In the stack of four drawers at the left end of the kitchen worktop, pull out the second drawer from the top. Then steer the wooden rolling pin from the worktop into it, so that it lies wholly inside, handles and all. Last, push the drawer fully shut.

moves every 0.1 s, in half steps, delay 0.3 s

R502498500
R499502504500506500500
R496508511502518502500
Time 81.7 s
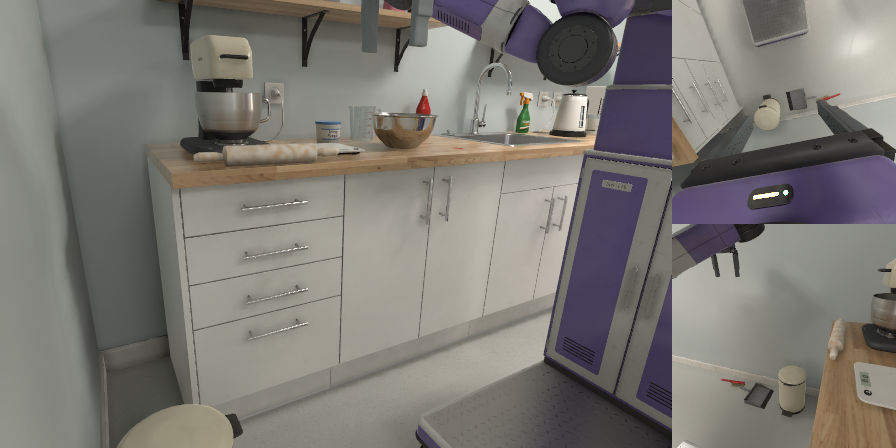C518 R520489415500600500550500413110e534445496

R491516518505528503500
R488522525505532503494
R486530531505534505500e506512521
R481538538505536507500e502524522
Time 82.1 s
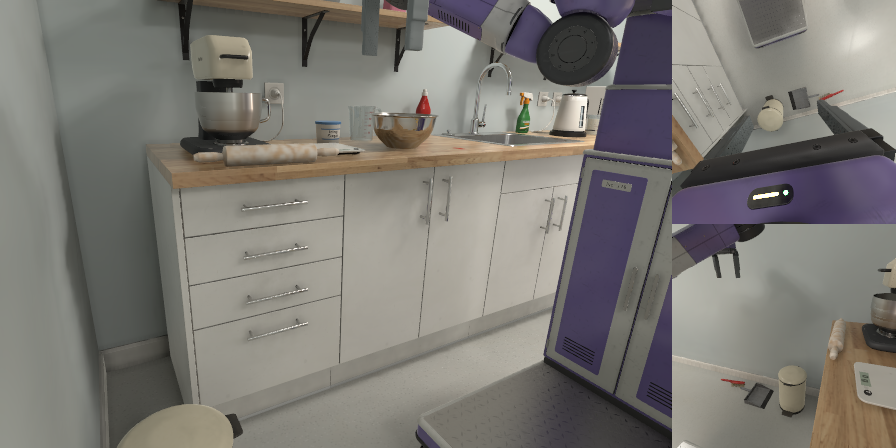C518 R519491417499600501541501409110e534445497

R479542543507536507500e502526524
R478544545507536507494
R476544545508534509500
R476546545508534511500
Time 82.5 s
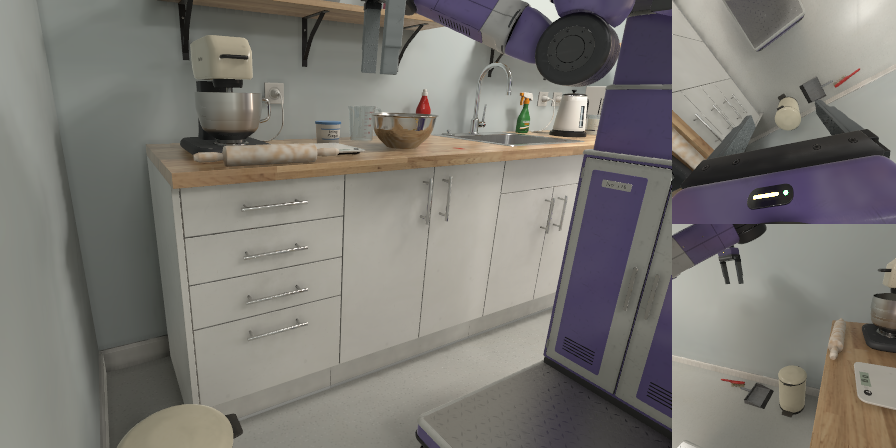C518 R515499424497600506516507401104e536447501

R476546545506534511500e508520523
R478544545506534511494e504528524
R476544547506534511500
R476544547507534513500
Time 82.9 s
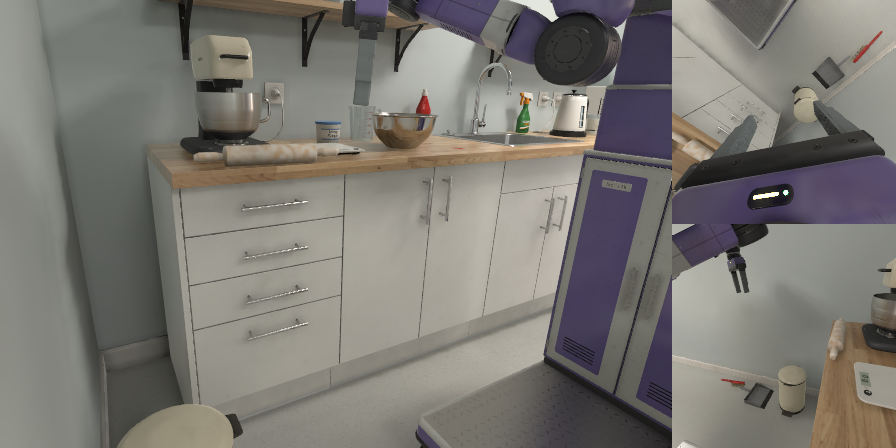C518 R510509434493599513489513401098e538450506

R478544545507534513500
R478544545505534513493
R476544545505534513500
R476544545505534515500
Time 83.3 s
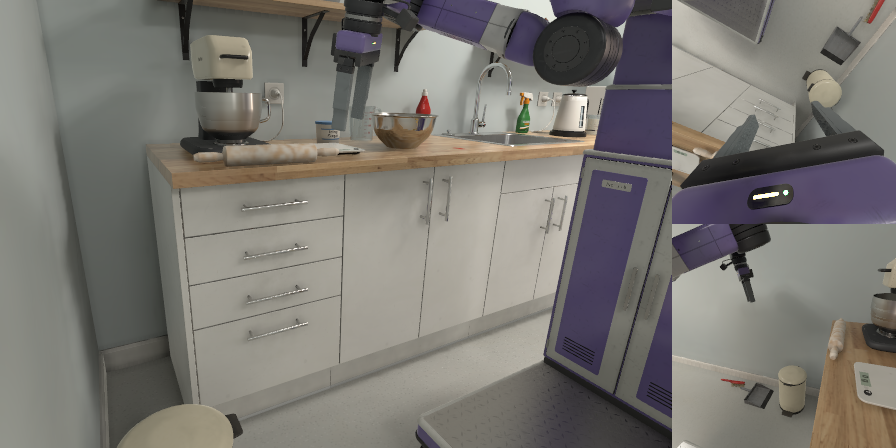C518 R505520445489597520462515409092e540454511

R476544545503532516500
R478544545503532516494
R478544545503532518500
R476544545503532518500
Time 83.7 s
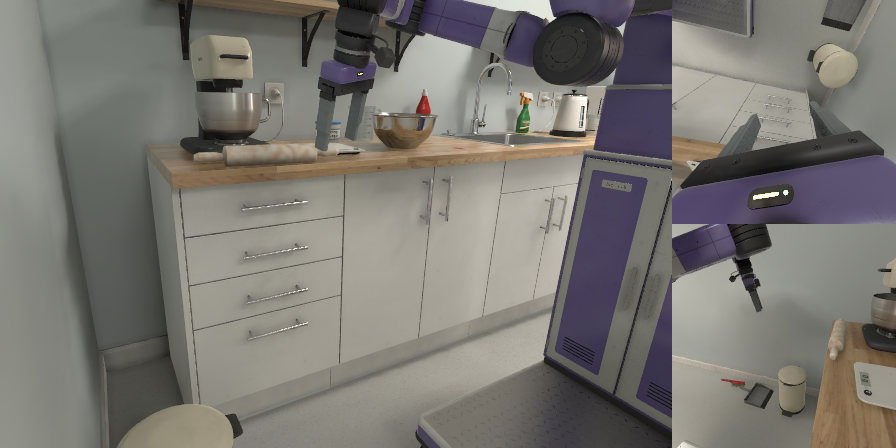C518 R499530455485595527438513422085e541458514

R476544545503532518500
R476544545503532518494
R478544545501532518500
R478544545502532520500
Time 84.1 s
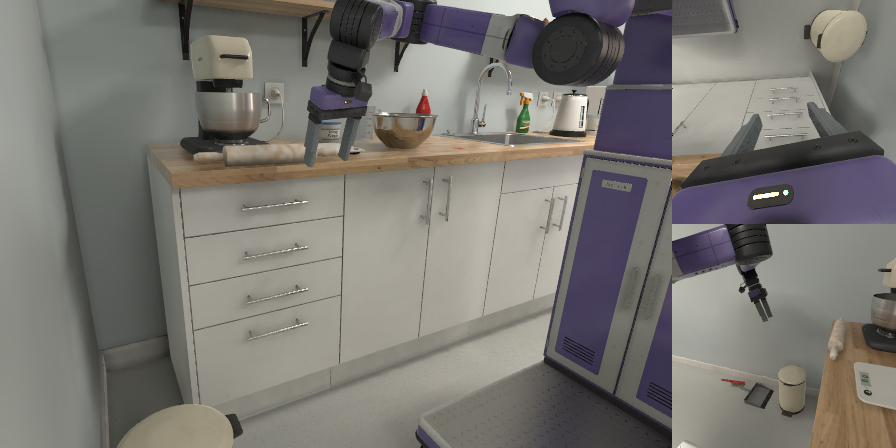C518 R494541465481592534420505440079e543462518

R476544545502530520500
R478544543500530520493
R478544545500530522500e507544513
R476544545502530522500
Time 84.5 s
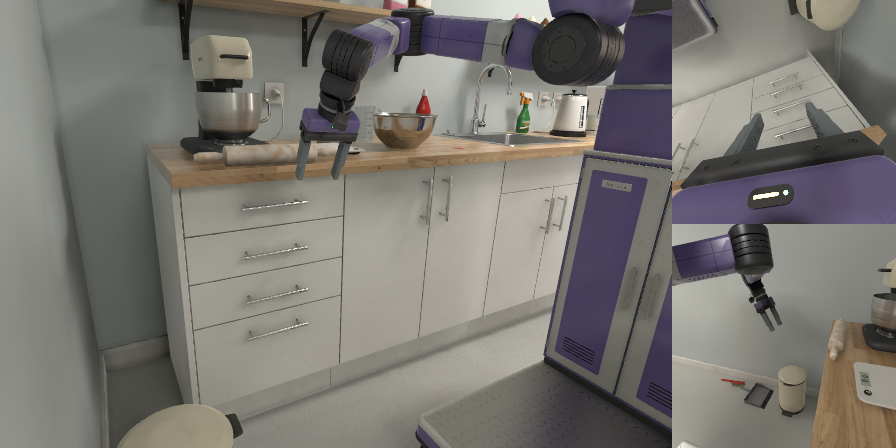C518 R489551475478589541408494462073e543469520

R476542545500530522500
R478542545500528522494
R478544545500528522500
R476544543499528525500
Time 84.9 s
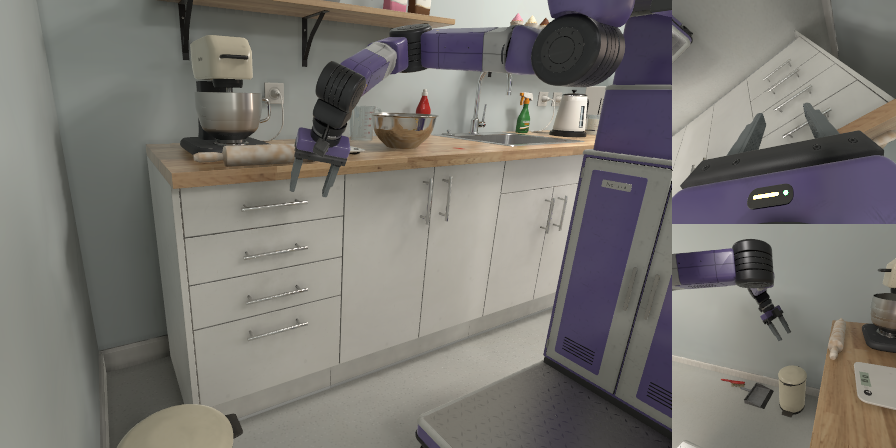C518 R483561485474584547404479484066e544478522

R476544545499528525500
R478544545499526525494
R478544543499526525500
R478544543499526525500e513554504
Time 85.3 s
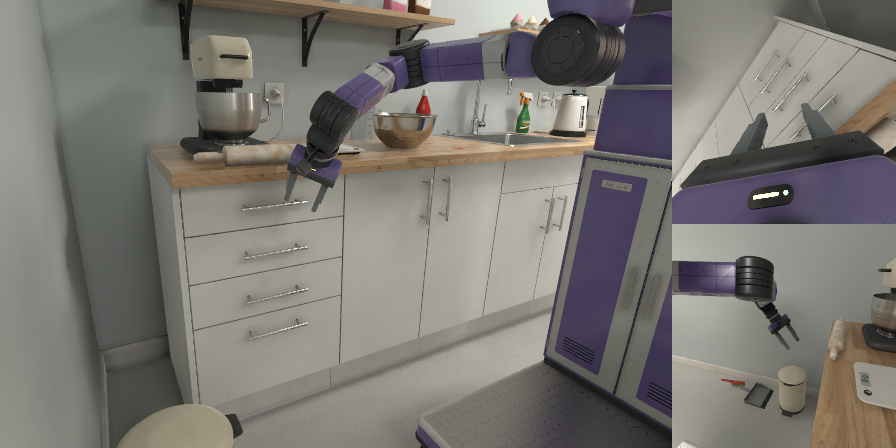C518 R478572496471580552408462505060e546487524

R479544543497526525500
R479548541495526525493
R479550539495526525500
R480550536493526526493
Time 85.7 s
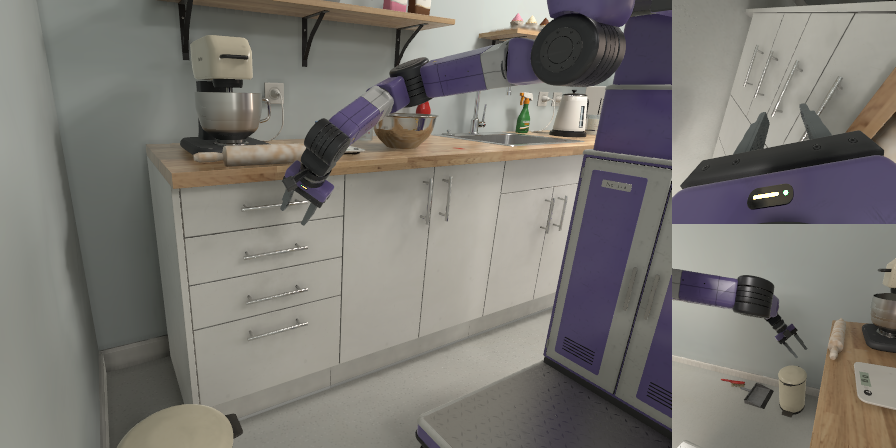C518 R473582506468575558419447524054e548497524

R484548532490526524500
R485548529490526524500
R486542525490524524500
R489534518488522523500e503520493
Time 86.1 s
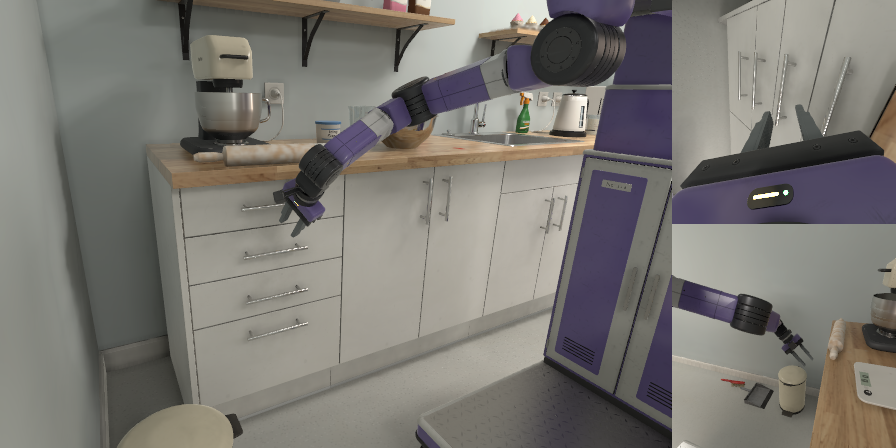C518 R468594514466572561437435542040e550509524

R492526514489520518500e497506494
R496518511492516514500
R499510504496508509500
hold
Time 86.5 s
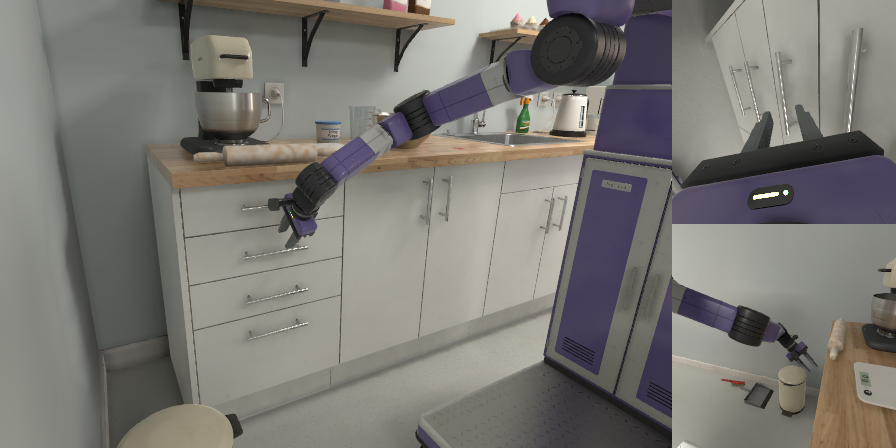C518 R465603519465571562458430557040e552517522

R502498500500500500500
hold
hold
R500496500
hold
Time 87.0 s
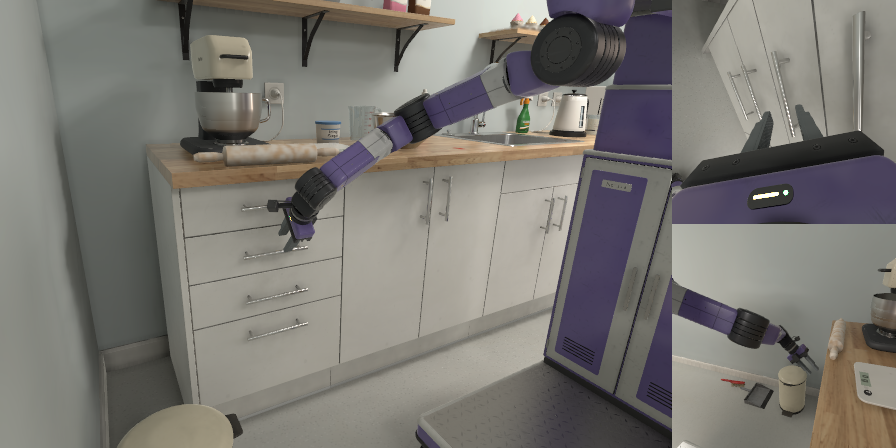C518 R465606520465571561465429562040e552519521

R500492500
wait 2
R500500500500500500495
R494508509
R486520521
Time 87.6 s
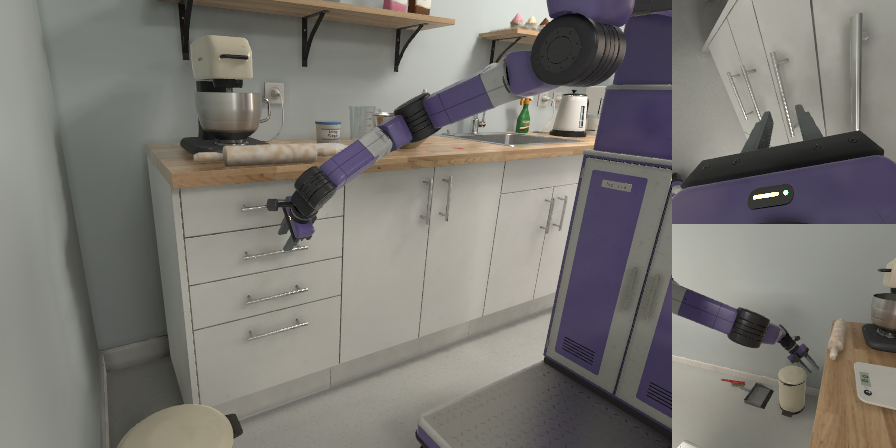C518 R465605521465571561465429562040e552519521

R476536535
R470546544
R471546542
R476540537
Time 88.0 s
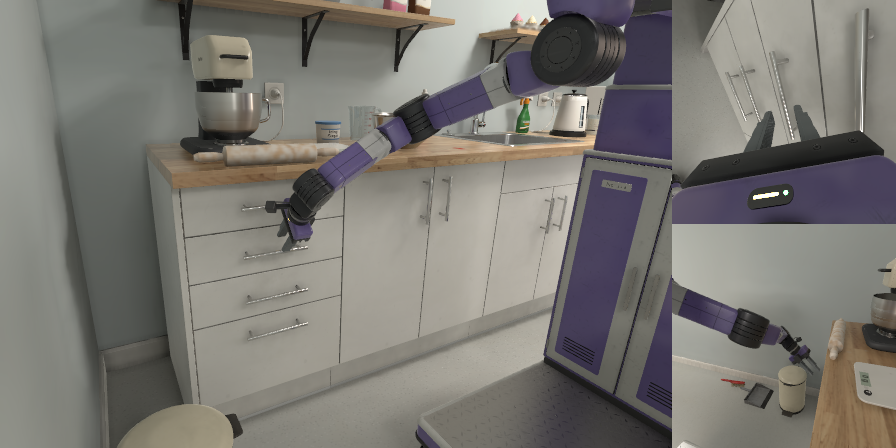C518 R463608523466571561465430562035e552520520

R483532528
R490522520
R494508511
hold
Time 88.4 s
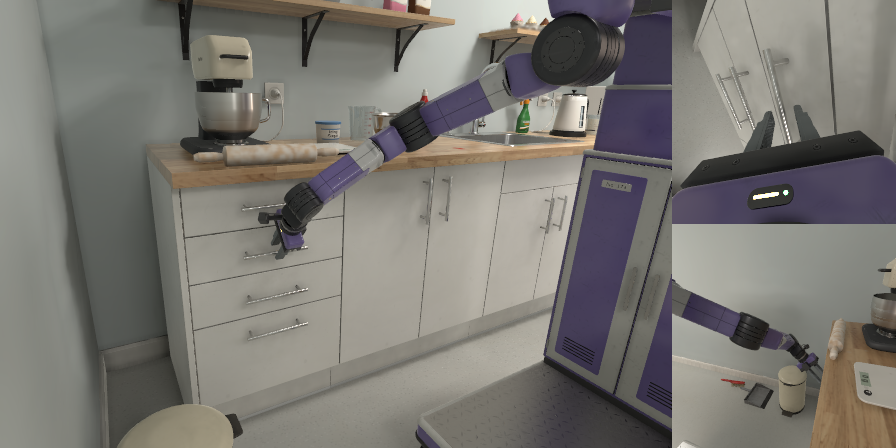C518 R457618532466571562465430562035e549525515

hold
R502498500500500502465
hold
R502498498500500500500
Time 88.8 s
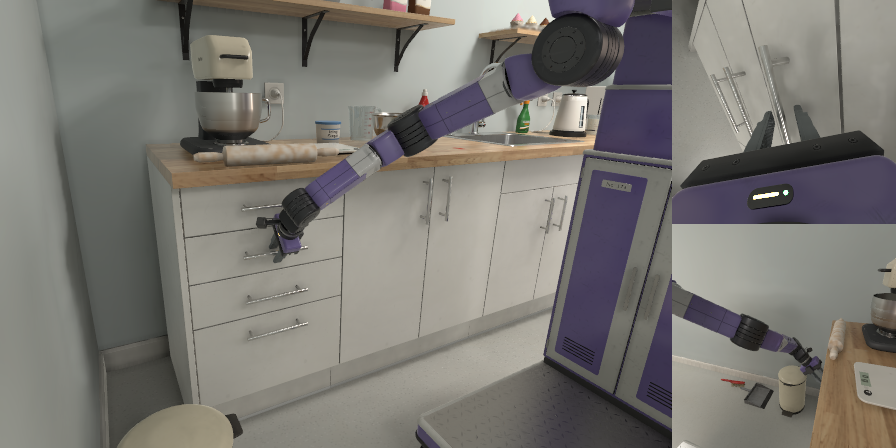C518 R455621535465571561465430562035e548526513

hold
hold
hold
hold
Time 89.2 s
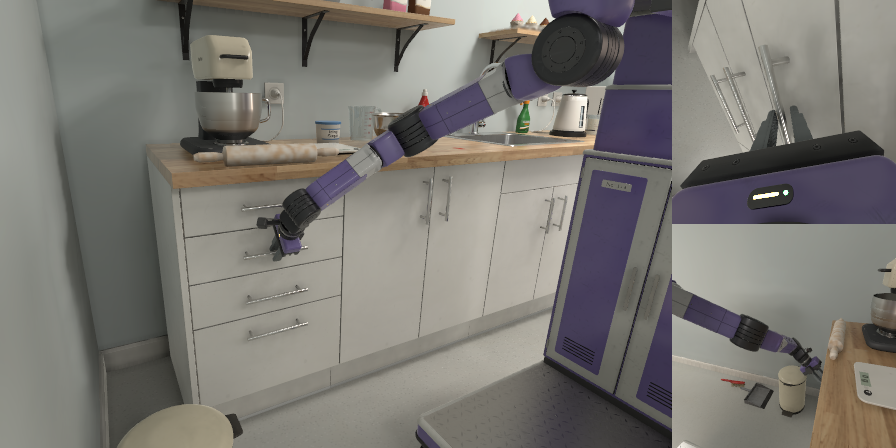C518 R455622535465571561465429562014e548527513

hold
R506492489e496490503
R516492475e493480505
R528492454e497484507
R538492434
R546494420
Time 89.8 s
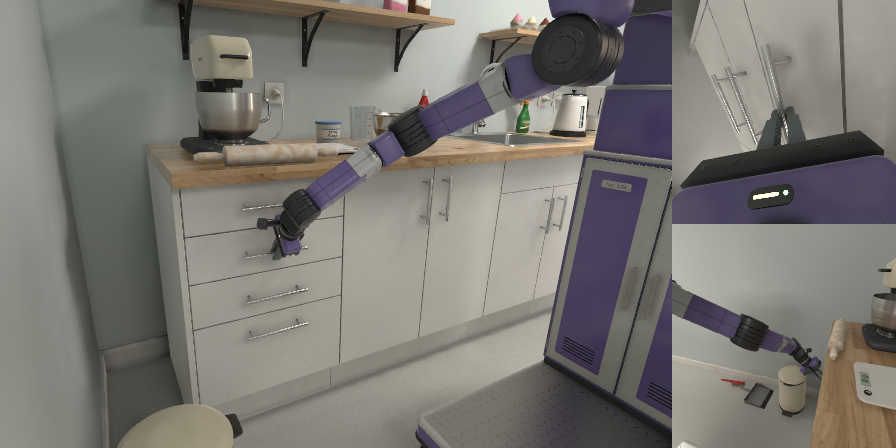C518 R456622535465571561465429562012e548526513

R548494418
R551494413
R550494411
R552494411
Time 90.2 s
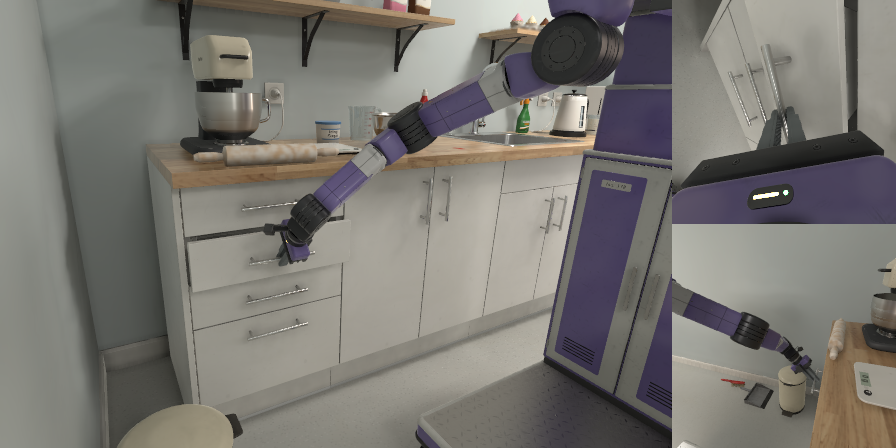C518 R463622522465571562465429561012e548525514

R550494411
R552494409e477502474
R552494409e467496467
R552494409e460492459
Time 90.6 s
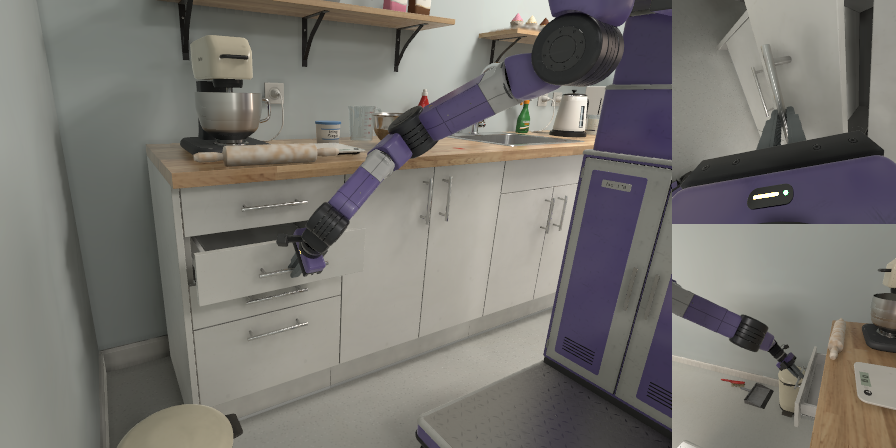C518 R474622503465571562465429561012e548528512

R550494409e463496454
R550494411e460494449
R549494413e456490441
R541494425e461490444
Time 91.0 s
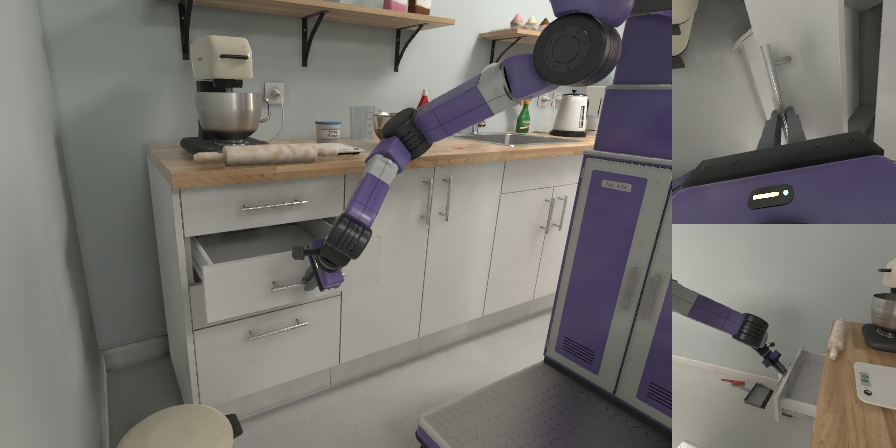C518 R485622484465570562465429561012e542528505

R533494437e475500454
R524494455e485504466
R516494466e487498474
R507494482e491496485
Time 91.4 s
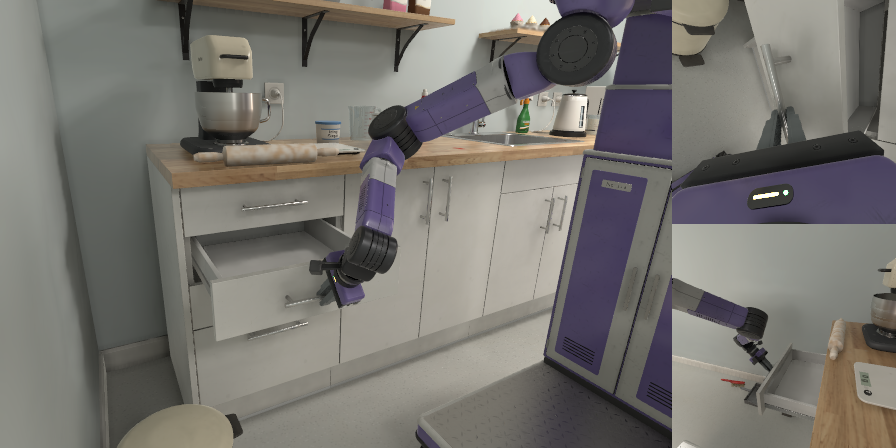C518 R495622466465571562465429561012e534527494

hold
hold
R499494496500500500524
hold
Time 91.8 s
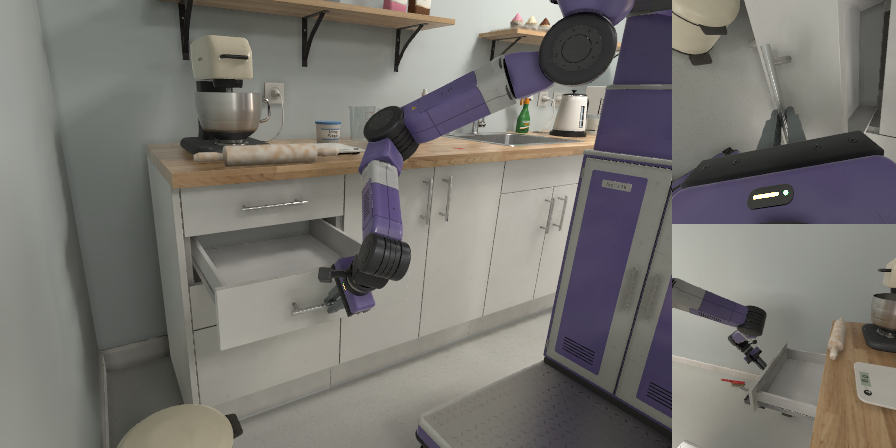C518 R499622460465571562465429561012e531527488

hold
hold
hold
hold
hold
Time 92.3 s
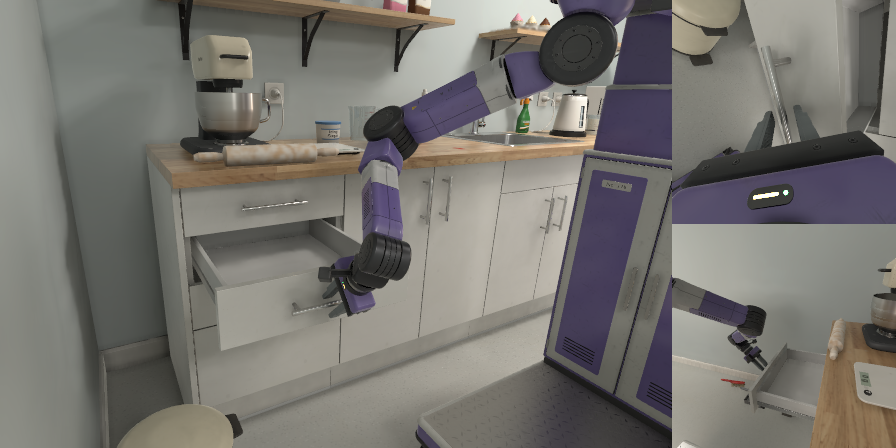C518 R498621459465571562465429561036e531527488

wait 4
R502498502
hold
hold
R500498500
R502496498
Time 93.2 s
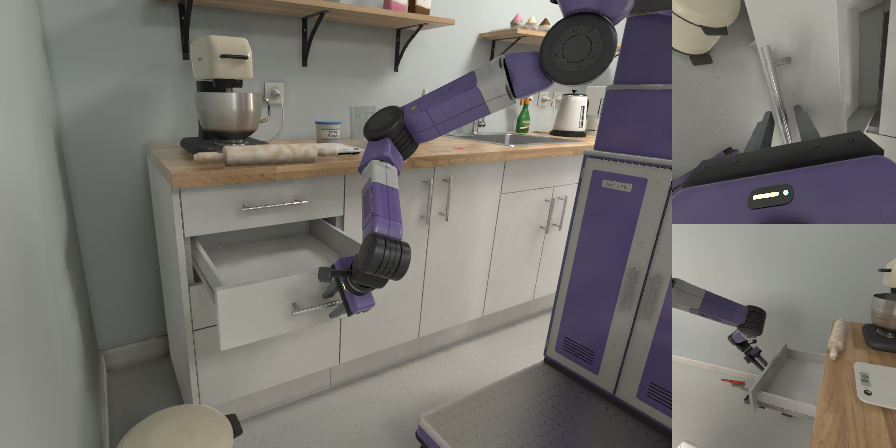C518 R499621459465571562465429561036e531527488

R506484489496500499500
R512468479491500496506e489474504
R517448472486500492500e487458517
R517432472482500489512e496456533
R508422490475502486500
R498416509470502483507
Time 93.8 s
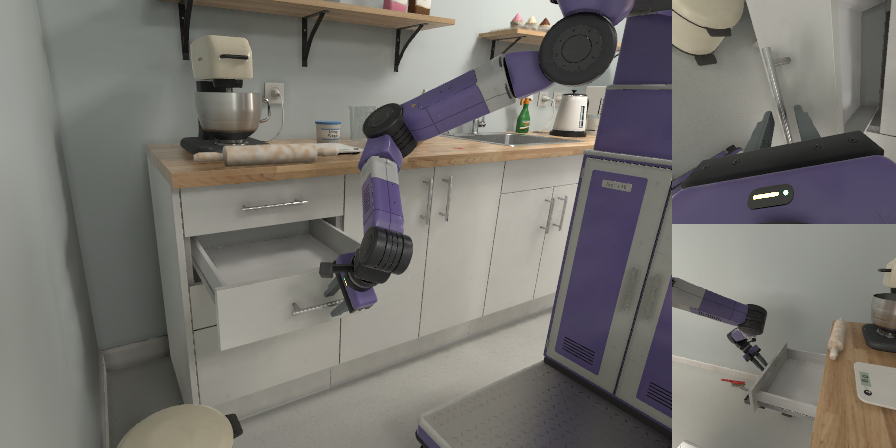C518 R500618457466573559464432564036e530525489

R490412524470502481500
R486410531470502483506
R481410540473502487500
R477410549477500488506e555442577
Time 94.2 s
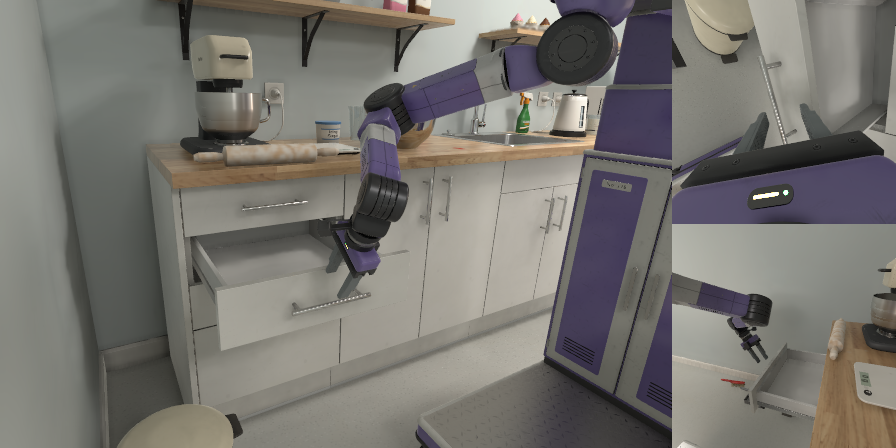C518 R501602454474585545459448575055e532512502

R472414556482500491500
R467420561485502495506
R465422564487502496500
R465422565489500498505
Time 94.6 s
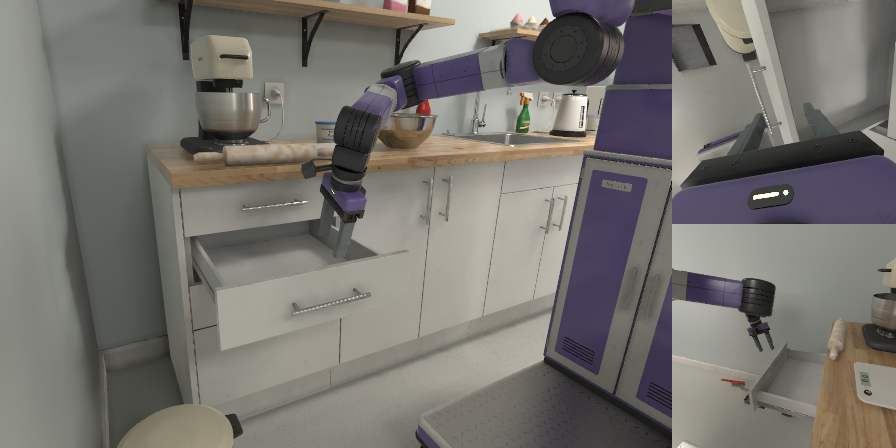C518 R497583463484595527454469583067e543498520

R465422565489500498500
R465422565489502498505
R466424567489502498500
R464428570489500498507
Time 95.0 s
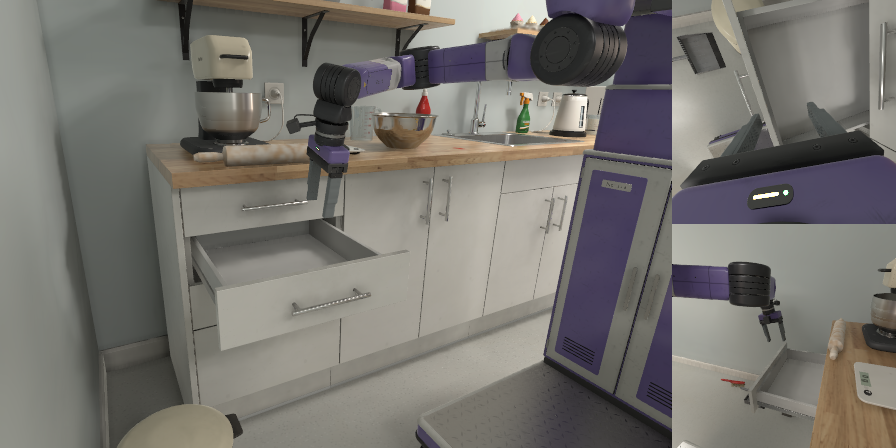C518 R490566477487598517454479586078e553487530

R463432572489500498500e516484509
R461434572490502500500
R459440577492502500500
R458444579492500500500
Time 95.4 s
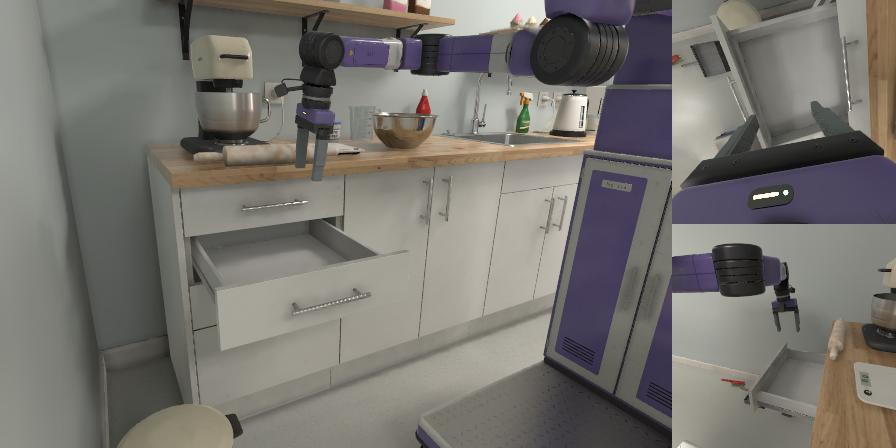C518 R482549492489599508454488588090e560479534

R454452582492500501500
R453460588493502503500
R454470590494502503500
R452478590496502503500
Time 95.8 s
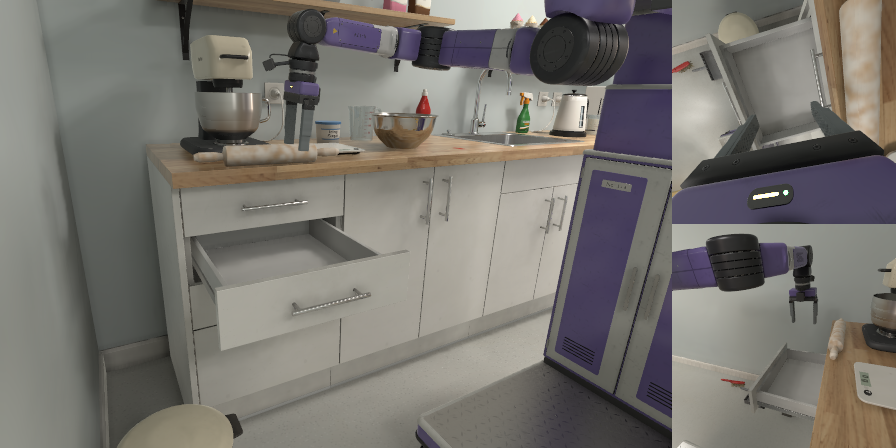C518 R473536509490600500455495589090e561476535

R453490586498500502500
R459500575498500502500
R470508557
R480510536
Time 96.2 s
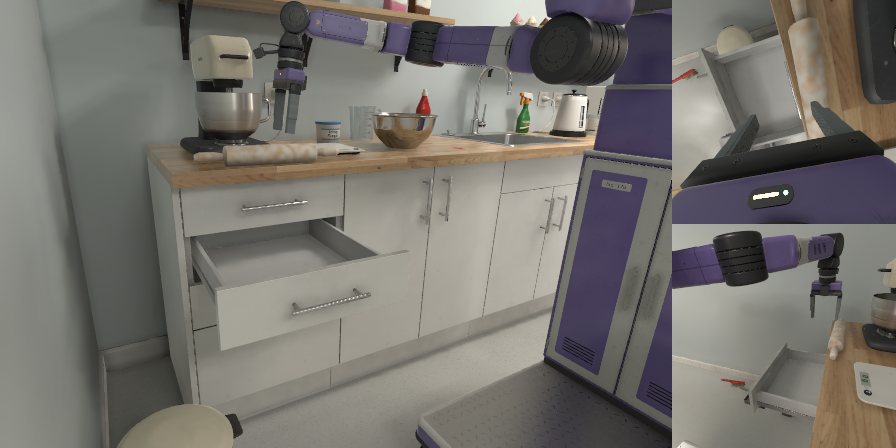C518 R463530529489599495456500590090e555474530

R489506516
R497500505
hold
hold
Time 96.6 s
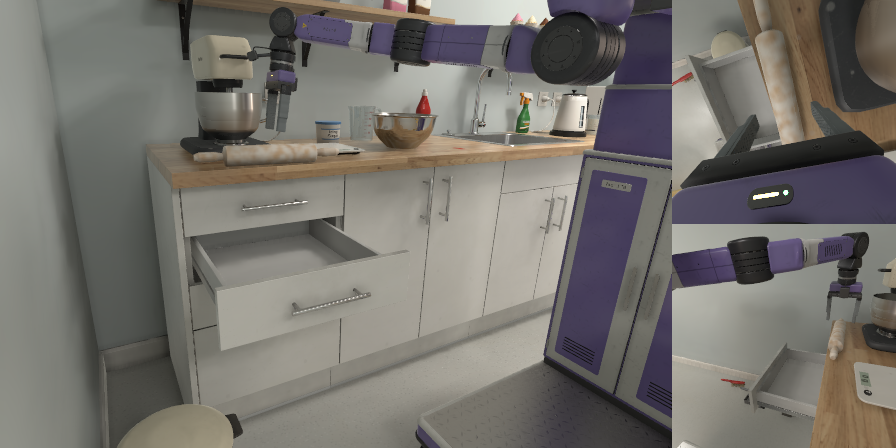C518 R456531542488599493456501590090e545475523

hold
hold
R502494498
hold
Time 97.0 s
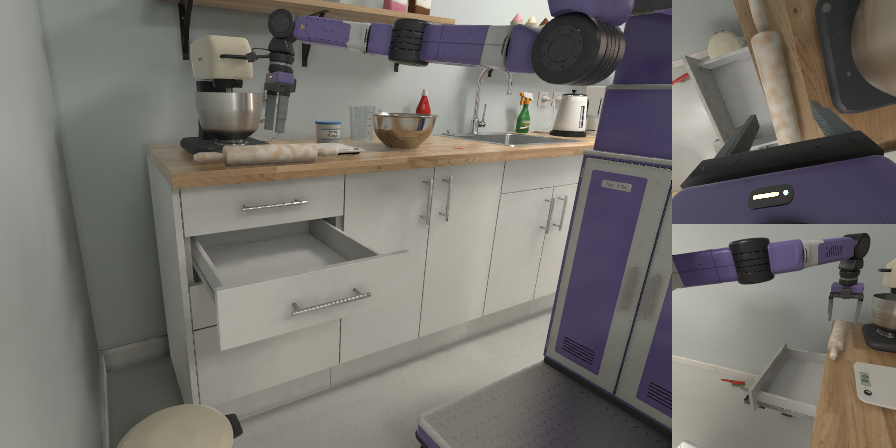C518 R455532543488599494456500590090e545475522

R501496496
hold
hold
R502514498
R499532496500500500492
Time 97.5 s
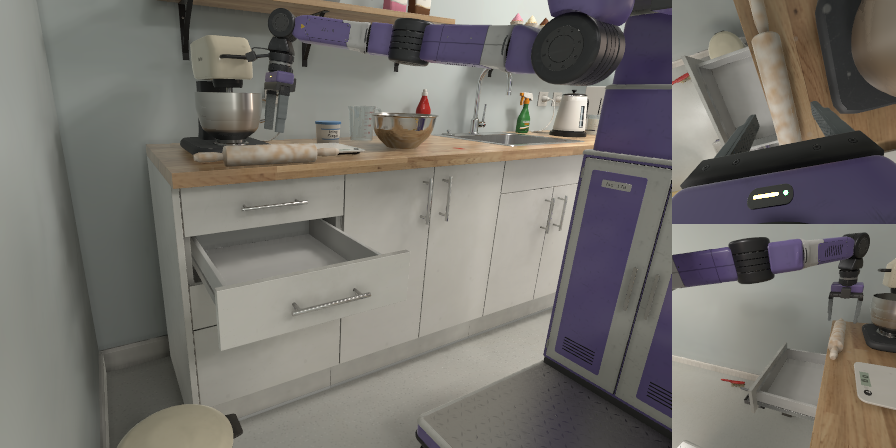C518 R455531543488599494456500590090e545474522

R495550493
R492562491
R492562491
R495548495
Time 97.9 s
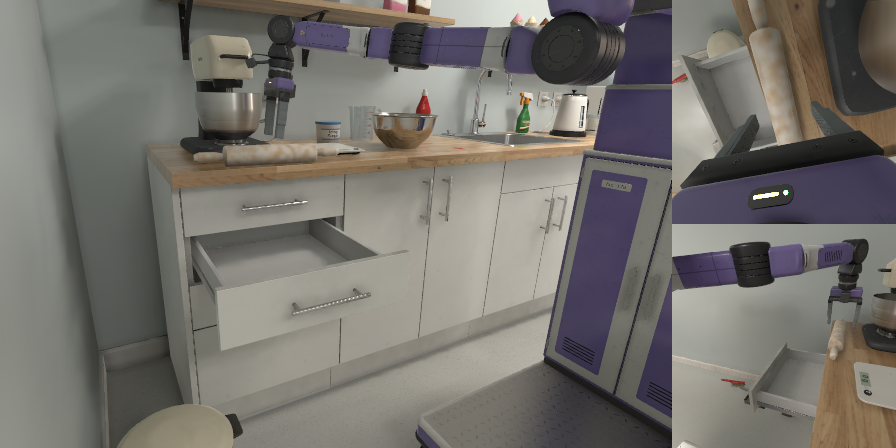C518 R455536542488599494456500590083e545477523

R497536496
R498528498
R500514498
hold
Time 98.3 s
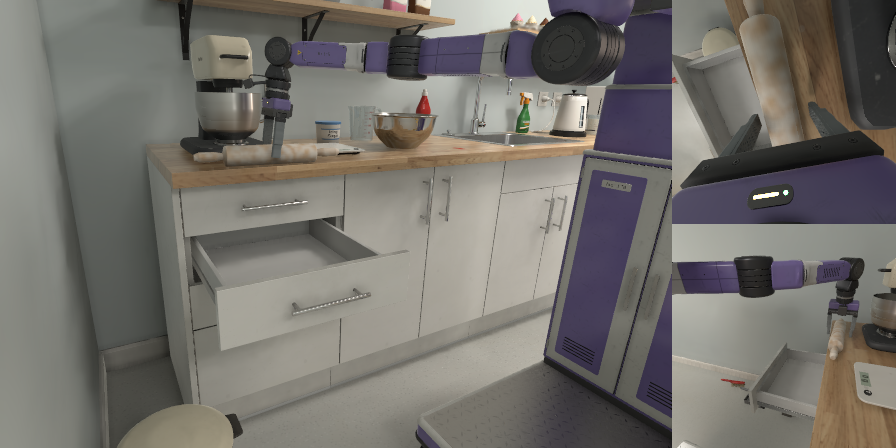C518 R453549541488599494456500590082e543483522

R502496500
R502496500500500500460
R502496498500500500460
R502496498500500502460
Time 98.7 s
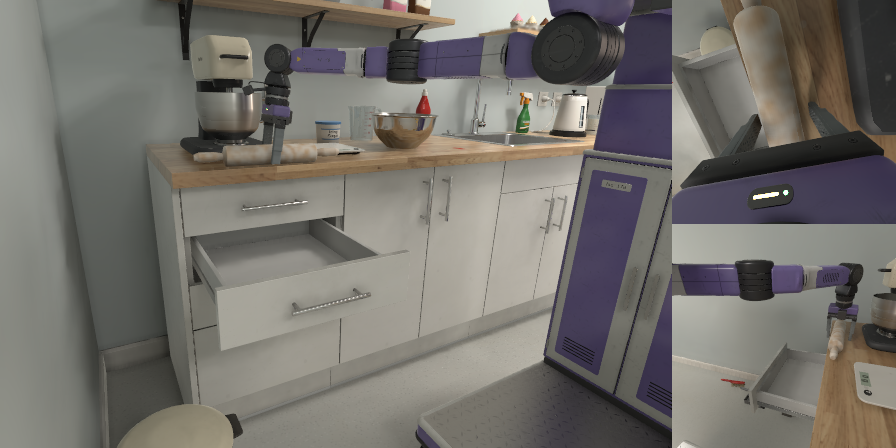C518 R453552541488599494456500590082e543486521

R502496500500500502460
R502498502500500500490
R502498500500500500490
R502498500500500500490
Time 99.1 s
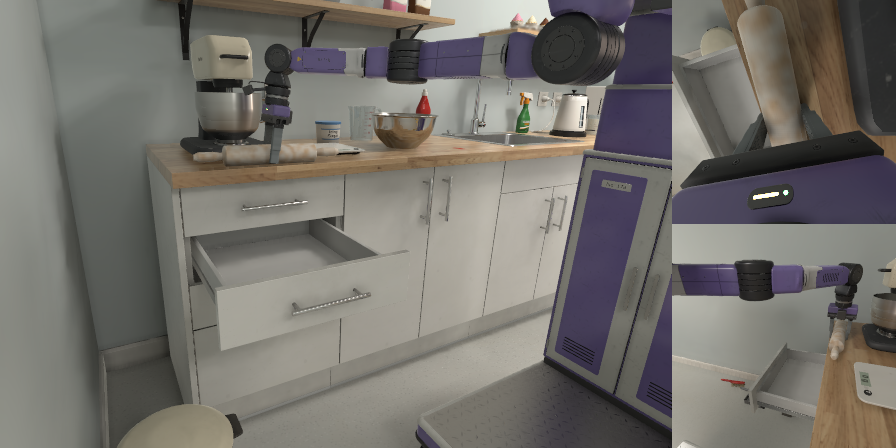C518 R453552541487599494456500590055e543486522

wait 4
R504480497
R505460493500502500500
R510440480500506500500
R520434466500510500500
